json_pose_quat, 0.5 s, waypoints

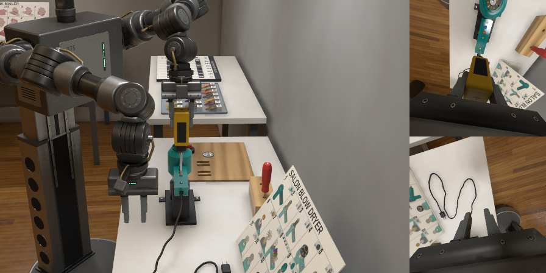R 670 -367 251, 0 0 -100, -78 -62 0, 29. L 574 -58 360, 15 -18 -97, 77 63 0, 42. Base. Camera 1314 -1043 900, -50 75 -43, 82 56 2
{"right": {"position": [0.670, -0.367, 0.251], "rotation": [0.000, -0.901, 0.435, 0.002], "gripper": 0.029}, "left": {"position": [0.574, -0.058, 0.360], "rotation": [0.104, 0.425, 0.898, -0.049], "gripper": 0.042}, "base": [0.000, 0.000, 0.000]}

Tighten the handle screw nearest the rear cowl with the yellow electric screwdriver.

{"right": {"position": [0.668, -0.367, 0.251]}, "left": {"position": [0.516, 0.014, 0.370], "rotation": [0.104, 0.424, 0.898, -0.049], "gripper": 0.032}}
